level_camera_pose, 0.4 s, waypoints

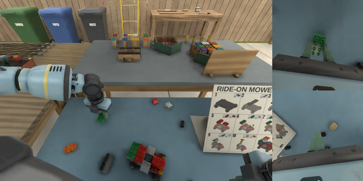R 294 442 67, -17 98 6, -32 0 -95, 0. L -173 509 358, 1 100 1, 95 0 -31, 31. Base. Head 20 43. Camera 1298, 0 68 73, 100 0 0
R573611267483598506468500405000 L457627340501600501595500469031 B500500500 E500500

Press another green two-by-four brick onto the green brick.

R543613279439578512480500402001 L477620320500600500595500470000 B501500500
